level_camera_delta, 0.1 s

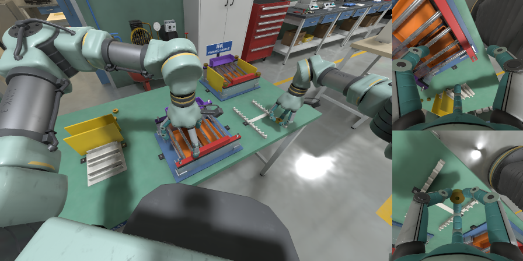R 381 467 474, 0 100 0, -78 0 -63, 22, tips 0 -20 146, 17 9 145, -17 9 145. L -32 368 293, 0 100 0, 44 0 -90, 118, tips 0 68 147, 57 -33 146, -58 -33 146. Base. Camera 1334, 0 75 66, 100 0 0

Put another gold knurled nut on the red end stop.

R500500500500500500485t500521489i478483485m523483483 L425487547500465500482t500495500i489506500m511506500 B500500500
